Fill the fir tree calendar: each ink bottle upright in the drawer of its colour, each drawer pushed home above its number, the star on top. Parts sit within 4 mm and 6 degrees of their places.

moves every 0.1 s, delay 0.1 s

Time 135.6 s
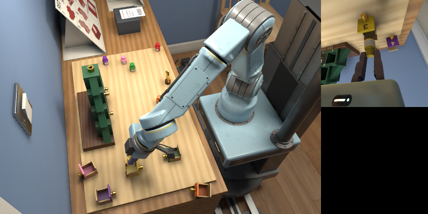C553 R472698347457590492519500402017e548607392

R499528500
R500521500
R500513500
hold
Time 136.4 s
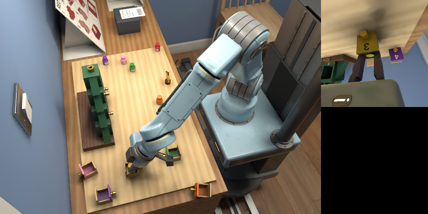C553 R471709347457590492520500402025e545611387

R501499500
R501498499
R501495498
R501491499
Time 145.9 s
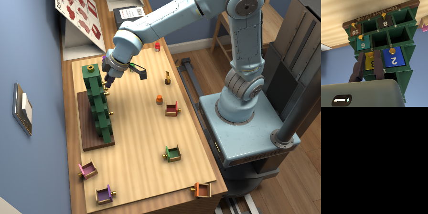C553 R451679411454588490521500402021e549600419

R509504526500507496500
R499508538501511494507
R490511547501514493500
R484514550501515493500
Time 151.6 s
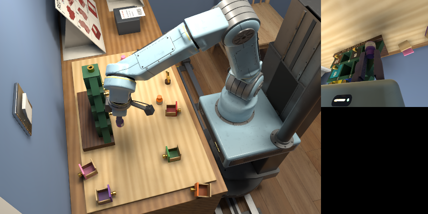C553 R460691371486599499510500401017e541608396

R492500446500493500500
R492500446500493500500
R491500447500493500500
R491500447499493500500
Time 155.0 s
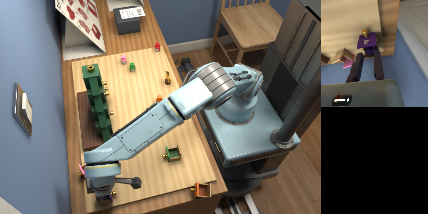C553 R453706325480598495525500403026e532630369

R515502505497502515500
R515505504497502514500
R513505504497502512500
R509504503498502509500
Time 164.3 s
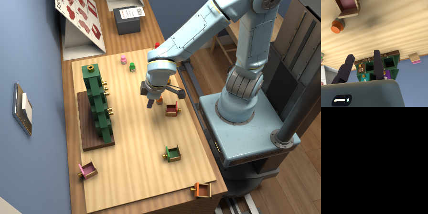C553 R491696401484599499506500400049e562597422

R544515510501506486500
R530515506501505489500
R514513503500503493500
R505508501
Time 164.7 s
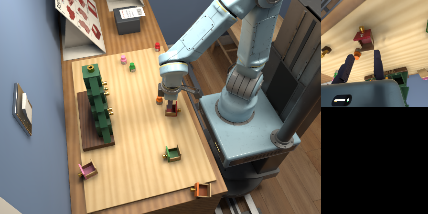C553 R504702404499600500498500400049e563597424

hold
hold
hold
R501506499
R501514499500499500500
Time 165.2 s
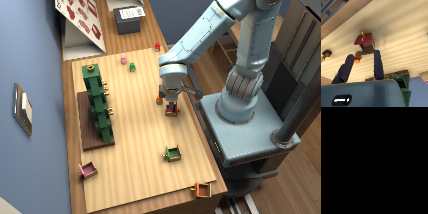C553 R504703404500600500498500400049e562597422

R501522498
R501526499500499500500
R500521499
R500513500500499500494
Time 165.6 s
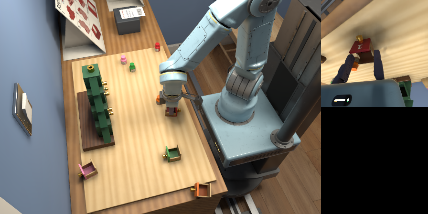C553 R505713404500600500500500400049e556599415

R500506502
R500502504
R500500503
hold
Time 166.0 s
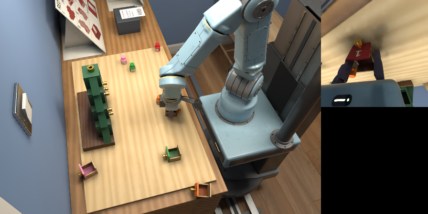C553 R505715405500600500500500400049e554599414

hold
R500500500500500500492
hold
hold
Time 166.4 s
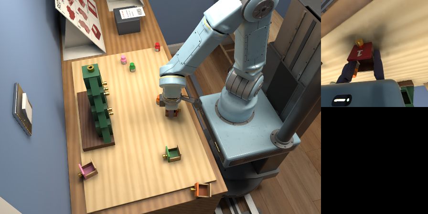C553 R505715405500600500500500400040e554599414

hold
R500499500500500500495
R500493500
R500485500
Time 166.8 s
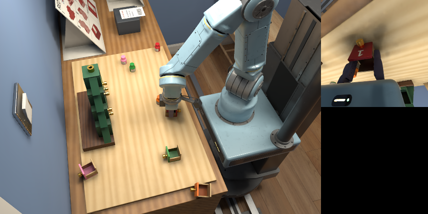C553 R505714405500600500501500400039e555599415

R501475501500499500500
R499469502500498500500
R495474510500498500500
R488483519500498500500
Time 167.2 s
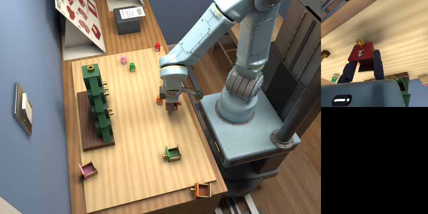C553 R504703407500600500503500400039e563597424

R481491531500497500500
R476496539500496500500
R475498545500496500500
R477499547500495500500e480504491
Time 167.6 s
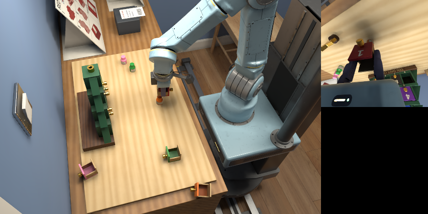C553 R495700423500600500508500400039e558597424

R481500548500495500500e480504493
R484500549500495500500
R490500552500495501500
R495500552501495501500
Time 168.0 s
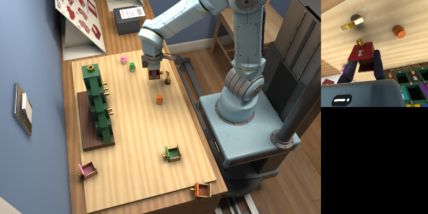C553 R488700448500600499517499401039e550599423

R500500552501495500500
R503502550500495500500
R503504547500496500500
R503508540501497500500
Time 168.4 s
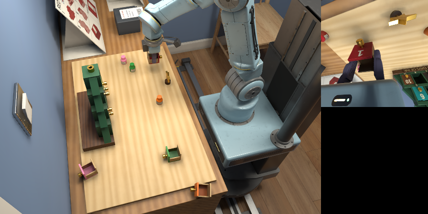C553 R489701467500600499523499403039e542601428

R502516524501497500500
R501524511
R500527503500498500500
R500525501
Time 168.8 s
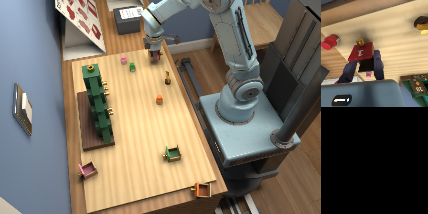C553 R489710474500600500526500403039e533605431

R500518499
R500511499
R501505500
R500502500
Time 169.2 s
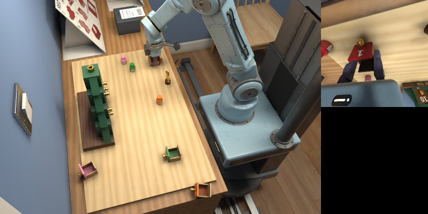C553 R489715474500600500526500404039e530606432

hold
hold
R500500500500500500500
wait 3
R500500500500500500510
R500500500500500500509
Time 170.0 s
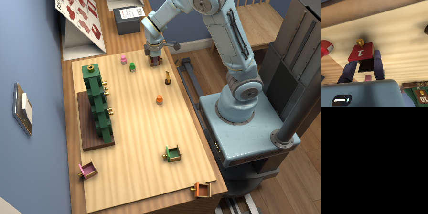C553 R489715474500600500526500403039e530606432

hold
hold
hold
R501499498
R501495497
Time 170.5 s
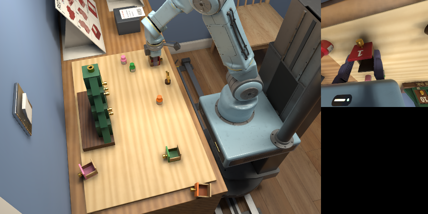C553 R489715474500600500526500403048e530606432

R500488498
R500480500
R500469500499500501500
R500466502499500503480
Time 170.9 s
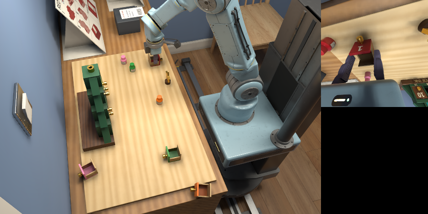C553 R489709473500600500526500403048e537603431

R501473508499500503500
R501483518499500503500
R502490533498500505500
R503496542498500506500
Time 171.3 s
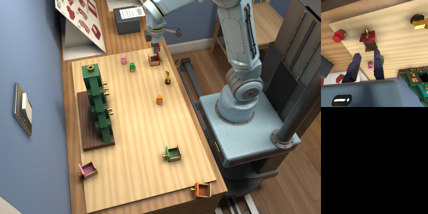C553 R490698479495600499526500404028e542601435

R504503543499500506500
R503508535499500505500
R502510520
R500509508
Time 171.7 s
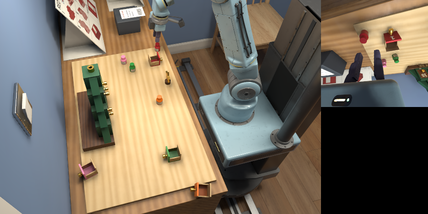C553 R491700495487599496526500403028e537603442

R500505501
hold
hold
hold
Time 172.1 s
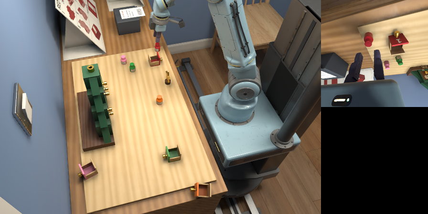C553 R491702496487599496526500404028e536604442

R501505501
R502510501
R502516501
R501519500
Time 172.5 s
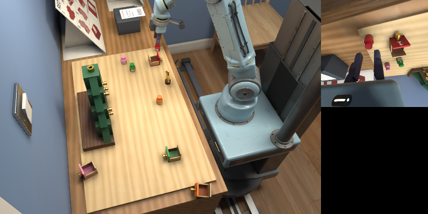C553 R492706496487599496526500403028e534605444

R500516500
R500510500500500501494
R500505502
R499502504e494503500
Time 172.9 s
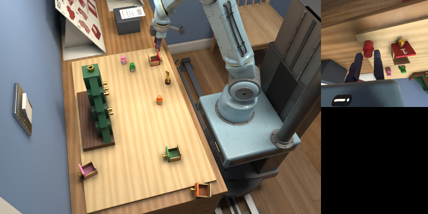C553 R492711497486599496526500403022e532606446

R499500503
hold
hold
R500500500500500500492
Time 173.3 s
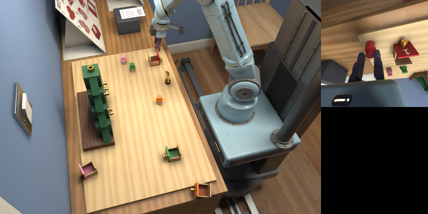C553 R492711498486599496526500403022e530607445

hold
hold
hold
hold
